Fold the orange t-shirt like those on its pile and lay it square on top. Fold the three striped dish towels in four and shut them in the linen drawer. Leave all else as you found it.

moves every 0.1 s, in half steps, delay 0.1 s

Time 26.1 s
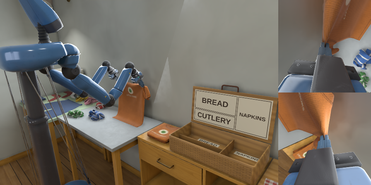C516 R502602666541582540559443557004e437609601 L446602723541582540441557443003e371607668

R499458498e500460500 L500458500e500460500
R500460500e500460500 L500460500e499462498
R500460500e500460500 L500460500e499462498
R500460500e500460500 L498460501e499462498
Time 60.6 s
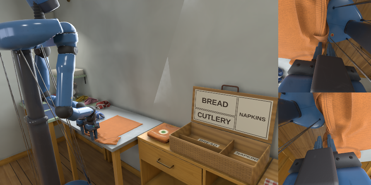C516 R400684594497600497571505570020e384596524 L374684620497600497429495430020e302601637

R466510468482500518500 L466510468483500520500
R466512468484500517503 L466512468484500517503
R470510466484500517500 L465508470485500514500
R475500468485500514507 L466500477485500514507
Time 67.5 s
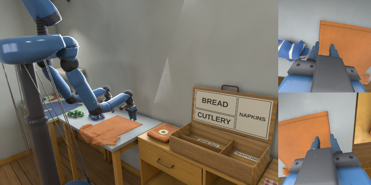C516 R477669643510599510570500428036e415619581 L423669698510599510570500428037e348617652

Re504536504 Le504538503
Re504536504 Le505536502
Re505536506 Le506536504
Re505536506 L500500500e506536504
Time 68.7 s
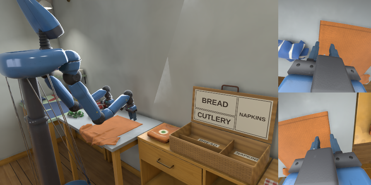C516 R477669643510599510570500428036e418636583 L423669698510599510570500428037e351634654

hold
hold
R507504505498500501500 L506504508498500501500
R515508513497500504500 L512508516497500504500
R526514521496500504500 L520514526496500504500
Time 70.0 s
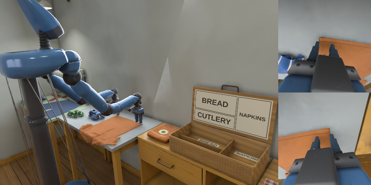C516 R488682653500600500570500428036e432625597 L433682710500600500570500429037e366622666

R504524503 L502522504
L501510502502500499497
R499508498
R500508500
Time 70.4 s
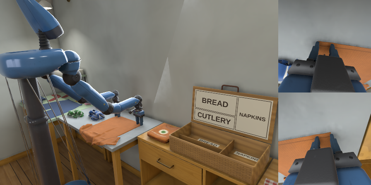C516 R489686654500600501570501428036e433623598 L434686711501600500570500429037e367620667

L497508499499500503496
L497508499499500503509
hold
hold
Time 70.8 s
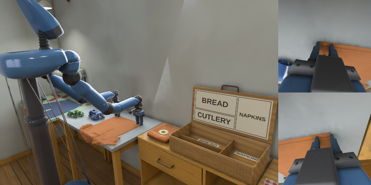C516 R489686654500600501570501428036e433623598 L434686710500600500570500429034e367620667

R500508500497500499492 L498508501500500500493
hold
L497508499499500503492
L499508498499500503504
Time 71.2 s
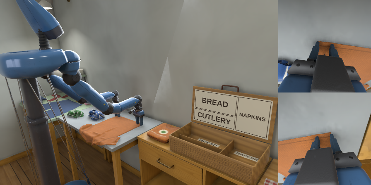C516 R489686654500600500570500428036e433623598 L434686711501600500570499429028e367621667

hold
R501508497498500501500 L498508501
R500508500498500501493 L500508500501500502492
R498508501 L501508497
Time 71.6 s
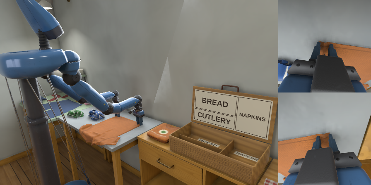C516 R489686654500600500570500428028e433623598 L434686711501600500570499429029e367620667

R497508504500500500492 L504508494501500502490
R496508504 L504508494
R495508503498500501495 L503510496499500503490
R494508505 L504510494
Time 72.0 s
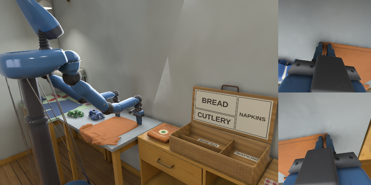C516 R488686655500600501570501429009e433623598 L435686710501600500570500429013e368620667

R496508504497500499495 L502508495500500500495
R496508504 L504508494500500500495
R494508505 L504510494
R494508505 L504510494
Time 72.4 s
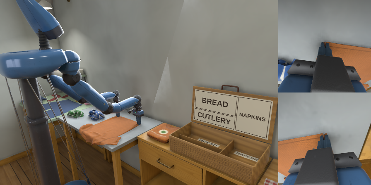C516 R487686656500600500570500429004e432623599 L436686709501600500570500429004e368620666

R495508503 L502508495
L501508497498500501490
hold
hold
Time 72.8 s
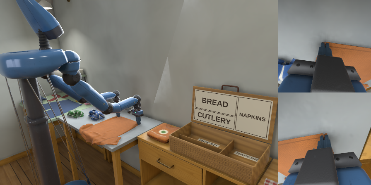C516 R487686657501600500570499429004e432623599 L436686708501600500570500429003e369620666

R501504502 L503504501
R504498504 L506500504
R510492511 L512494510
R515488513 L516488514
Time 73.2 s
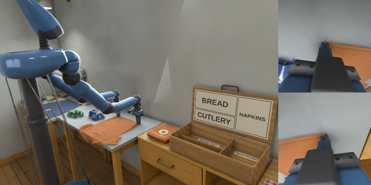C516 R487686657500600500570500429004e432623600 L437686708500600500570499429003e369619667

R518492513 L520490517
R519496515 L521496516
R519500515 L521500516
R519500515 L519502515
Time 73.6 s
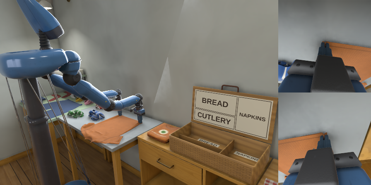C516 R491685661500600499570500429004e436618603 L441685712500600499570500429003e374613670

R517500512 L515500513
R511500508 L511500508
R504500503 L506500504
hold
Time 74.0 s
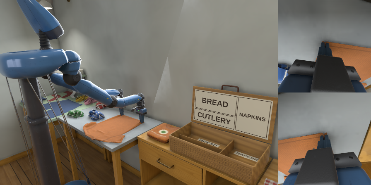C516 R494685663500600499570500429004e440612607 L445685715500600499570500429003e380604674

R500500500
hold
R500500500
R500500500500500500516
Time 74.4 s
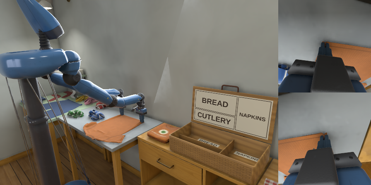C516 R494685663500600500570500429004e440612607 L445685715500600500570500429003e380604674

hold
hold
hold
hold
hold
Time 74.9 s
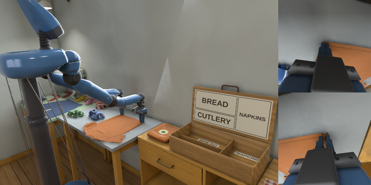C516 R495685663500600500570500429020e440612607 L445685715500600500570500429003e380604674

hold
hold
R499496498500500500506
R497478495
R494460492502500499512
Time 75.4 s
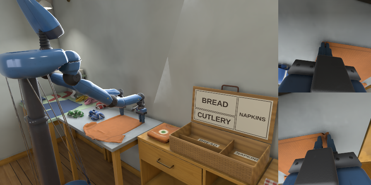C516 R494684663500600500570500429020e440612607 L445685715500600500570500429003e380604674

R479446486504496498500
R459440476503492496514
R442446473504490494500
R429460473504488494500
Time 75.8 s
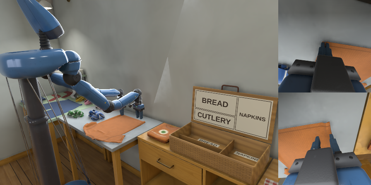C516 R486671659504600503574499432034e431624599 L445685715500600499570500429003e380604674

R421472472504488496500
R418480474504490496500
R418490474503490496500
R417496472501490497503
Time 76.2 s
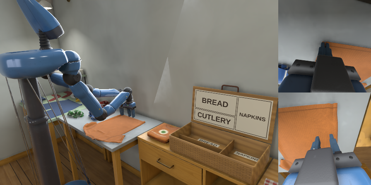C516 R469666653507599507579498439034e418634589 L445685715500600500570500429003e380604674

R415500473501490497500
R413502474499490498500
R413502474500490500500
R415502473500492500500
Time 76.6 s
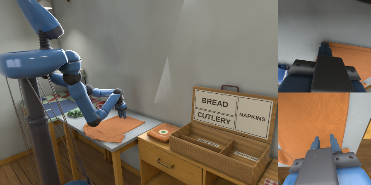C516 R452666647509599508583497444037e409639582 L445685715500600500570500429003e380604674

R415502473500492500500
R414504476500490500500
R414506476499490498500
R416506475499492498500
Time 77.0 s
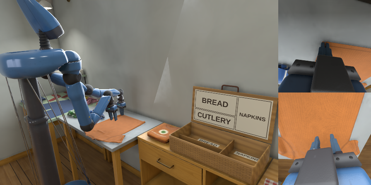C516 R431667641510599509587496451037e397643569 L445685715500600500570500429003e380604674

R415506477500492500500
R418506478500492500500
R436506483500494500500
R456506488500496500500
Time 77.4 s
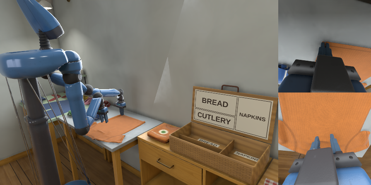C516 R414668636511599510589495456037e393643559 L445685715500600500570500429003e380604674

R478502495
hold
R500500500
hold
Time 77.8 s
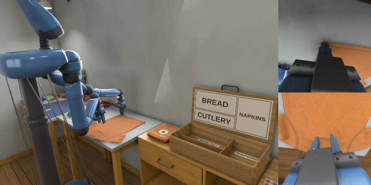C516 R411668635510599510590495456037e393644558 L445685715500600500570500429003e380604674

hold
B500501500
B500502499
L498500501 B500503497
B500503496
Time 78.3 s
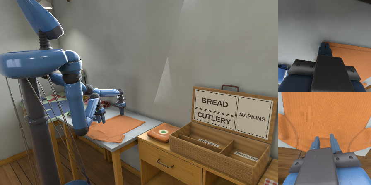C516 R411668635510599510590495456037e392644558 L445685715500600500570500429003e380604674

L498500501500498500500 B500504496
B499505495
L498500501500498500500 B499507493
L496498500500496500500 B499508493
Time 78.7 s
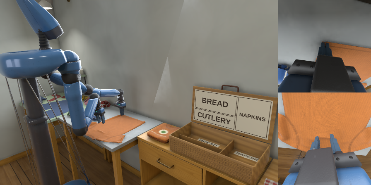C516 R410668636510599509589495454037e390644559 L445685715500600500570500428003e379605675

B500508492
L496502502500496500500 B499509491
B499510490
L498500501500496500500 B499511489
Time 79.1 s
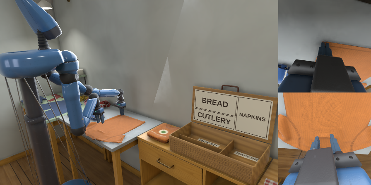C516 R408668636511599509588495452037e386644560 L445685715500600500570500429003e378605677

L496498500500496500500 B499511489
L496500500500496500500 B499512488
L496500502500494500500 B499513487
L498498501500494500500 B499514486
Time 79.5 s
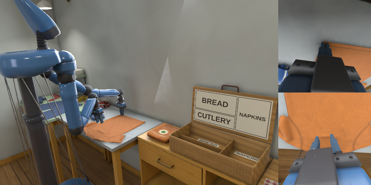C516 R406668637511599509586495449037e382644562 L445685714500600500570500428003e377606678

L496500502500494500500 B499514486
L496500502500494500500 B499515486
L496500502500494500500 B499515485
L496500502500496500500 B499516484
